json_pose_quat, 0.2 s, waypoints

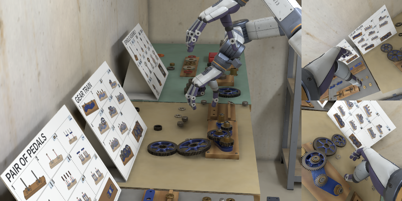R 476 -37 118, 0 0 -100, 94 33 1, 58, tips 15 10 124, 24 84 126, 7 83 125, -10 41 66, -21 39 59. L 440 334 418, 0 0 -100, -100 0 0, 96, tips 15 12 123, 21 -106 124, 4 -106 125, -13 -107 122, -28 -104 102. Base. Camera 415 1651 727, 14 -93 -33, -99 -14 -2
{"right": {"position": [0.476, -0.037, 0.118], "rotation": [0.001, 0.579, 0.816, 0.003], "gripper": 0.058, "thumb": [0.015, 0.010, 0.124], "index": [0.024, 0.084, 0.126], "middle": [0.007, 0.083, 0.125], "ring": [-0.010, 0.041, 0.066], "little": [-0.021, 0.039, 0.059]}, "left": {"position": [0.440, 0.334, 0.418], "rotation": [0.001, -0.707, 0.707, 0.001], "gripper": 0.096, "thumb": [0.015, 0.012, 0.123], "index": [0.021, -0.106, 0.124], "middle": [0.004, -0.106, 0.125], "ring": [-0.013, -0.107, 0.122], "little": [-0.028, -0.104, 0.102]}, "base": [0.000, 0.000, 0.000]}

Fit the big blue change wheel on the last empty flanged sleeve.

{"right": {"position": [0.476, -0.032, 0.118], "rotation": [0.001, 0.571, 0.821, 0.003], "gripper": 0.063, "thumb": [0.015, 0.007, 0.124], "index": [0.024, 0.087, 0.126], "middle": [0.007, 0.087, 0.125]}, "left": {"position": [0.441, 0.337, 0.417], "rotation": [0.000, -0.707, 0.707, 0.000]}, "base": [0.000, 0.000, 0.001]}
